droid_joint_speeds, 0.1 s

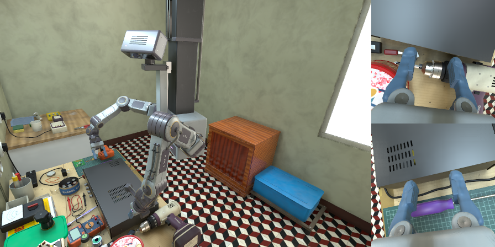R joints 105 46 41 73 31 -62 33, 418 -260 103, -16 69 -71, 97 22 0, 45. L joints 139 24 -24 127 -29 -16 75, 301 254 106, 11 -49 -86, -98 -22 0, 45. Torso joints 387. Base. Camera 397 866 758, -41 -83 -38, -90 43 4

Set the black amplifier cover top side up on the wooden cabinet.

[-0.35, -0.09, 0.07, -0.19, -0.20, 0.06, 0.00, 0.37, -0.45, 0.11, 0.20, -0.19, 0.00, 0.22, -0.08, 0.37, 0.000, 0.000, 0.000, 0.00]
